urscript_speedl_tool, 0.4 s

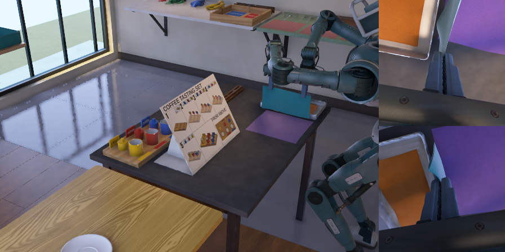R 549 873 1959, 0 100 1, -53 1 -85, 2. L 407 873 2054, 0 100 -1, -53 -1 -85, 2. Base. Camera 1007, 0 47 88, 100 0 0

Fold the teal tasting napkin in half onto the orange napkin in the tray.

speedl(in_tool([-0.002, -0.072, 0.013, -0.07, -0.01, -0.01]), a=5) # right
rq_move(243) # right
speedl(in_tool([-0.001, -0.075, 0.011, -0.08, 0.00, 0.00]), a=5) # left
rq_move(244) # left
set_base([0.000, 0.000, 0.000])
